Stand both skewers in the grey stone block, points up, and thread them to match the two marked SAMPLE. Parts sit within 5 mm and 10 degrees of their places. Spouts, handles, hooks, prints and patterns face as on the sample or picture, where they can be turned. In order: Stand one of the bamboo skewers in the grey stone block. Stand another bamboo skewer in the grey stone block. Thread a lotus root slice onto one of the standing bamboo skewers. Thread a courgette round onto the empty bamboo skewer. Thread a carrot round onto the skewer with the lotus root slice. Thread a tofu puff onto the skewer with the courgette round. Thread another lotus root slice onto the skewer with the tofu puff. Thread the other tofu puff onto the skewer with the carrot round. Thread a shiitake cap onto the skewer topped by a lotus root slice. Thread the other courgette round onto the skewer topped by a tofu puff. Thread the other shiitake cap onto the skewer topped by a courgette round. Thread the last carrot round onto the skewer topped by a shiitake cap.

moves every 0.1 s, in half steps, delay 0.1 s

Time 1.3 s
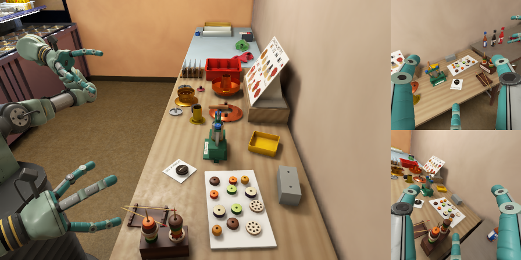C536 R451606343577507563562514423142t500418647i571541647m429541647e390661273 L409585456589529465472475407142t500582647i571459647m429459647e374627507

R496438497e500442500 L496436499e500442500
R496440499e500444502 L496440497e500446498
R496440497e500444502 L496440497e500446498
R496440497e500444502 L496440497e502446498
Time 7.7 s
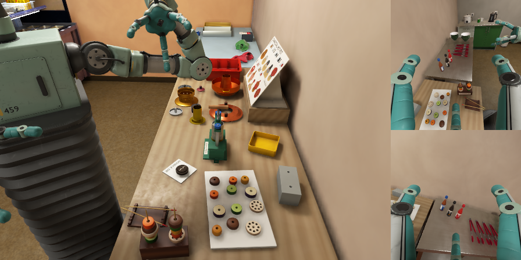C536 R426569321598507481480514403142t500418647i571541647m429541647e333624324 L479551417510536407413459474142t500582647i571459647m429459647e503591484

L429514458509530557500e497504504
L420510460511532567500e497506504
L415506465514532576500e498510502
L410500470516532587500e496512501
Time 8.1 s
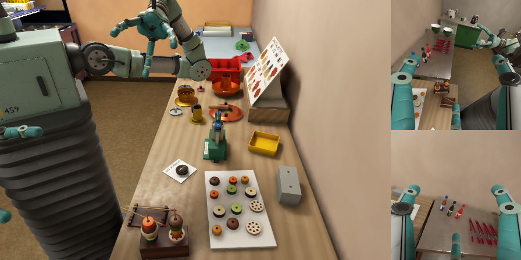C536 R426569321598507481480514403142t500418647i571541647m429541647e333624324 L468554410483540410426434485142t500582647i571459647m429459647e502591484

L409490474522532598500e496512501
L410480479526532607500e496514501
L418466482534530617500e497514504
L430454482541528626500e495512505
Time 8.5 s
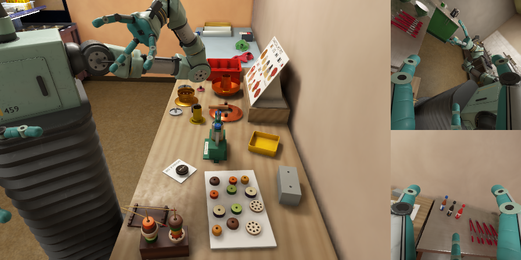C536 R426569321598507481480514403142t500418647i571541647m429541647e333624324 L453553406449532420467407484142t500582647i571459647m429459647e502593485

L447442481547524633500e495514507
L468434475556522641500e493512507
L494430466563520647500e493512505
L523432454570520652500e494512511
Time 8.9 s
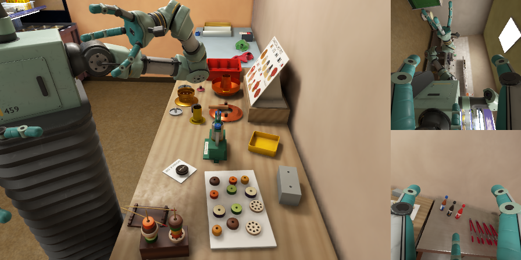C536 R426569321598507481480514403142t500418647i571541647m429541647e333624324 L444544403425503434532414460142t500582647i571459647m429459647e501594485

L550442440574518657500
L578462425579516658500
L600486413583512661500
L617518402585510659500
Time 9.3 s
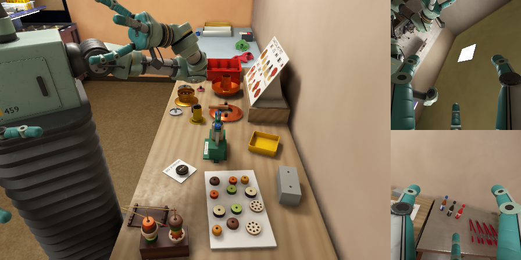C536 R426569321598507481480514403142t500418647i571541647m429541647e333624324 L452534393432466435572486432142t500582647i571459647m429459647e500596487

L628554396585506659500
L630594395586504657500
L627630400584498653500
L615664412583494649500
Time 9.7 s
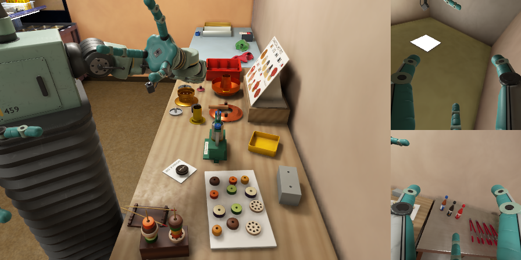C536 R426569321598507481480514403142t500418647i571541647m429541647e333624324 L474542376466455417542572444142t500582647i571459647m429459647e498598489

L599692430582490642500
L581712449580486636500e492506511
L561724471577480629500
L540726492575476618500
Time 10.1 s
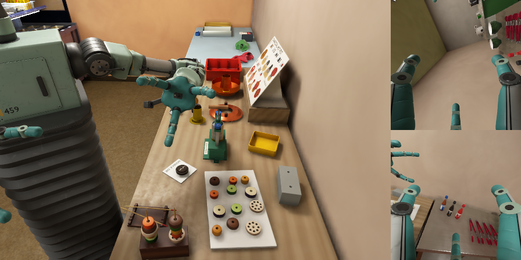C536 R426569321598507481480514403142t500418647i571541647m429541647e333624324 L491573364496482402473595484142t500582647i571459647m429459647e497600490

L520722512572474610500
L503712529570474599500
L490698543566474588500
L478678553562474577500
